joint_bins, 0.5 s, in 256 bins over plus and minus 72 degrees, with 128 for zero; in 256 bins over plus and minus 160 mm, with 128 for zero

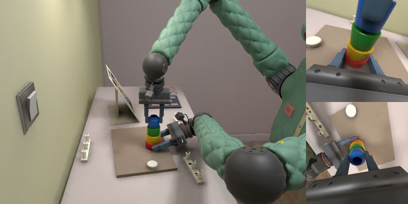R joints 139 13 -137 103 -42 58 148, 722 3 135, 0 0 -100, 100 -6 0, 42. L joints 98 28 -110 128 -160 95 110, 719 2 28, 93 4 -37, 5 -100 0, 61. Torso joints 449. Camera 814 861 597, -9 -91 -41, -100 9 2

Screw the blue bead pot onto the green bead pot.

128 128 128 128 128 128 129 121 128 128 128 128 128 128 128 128 128
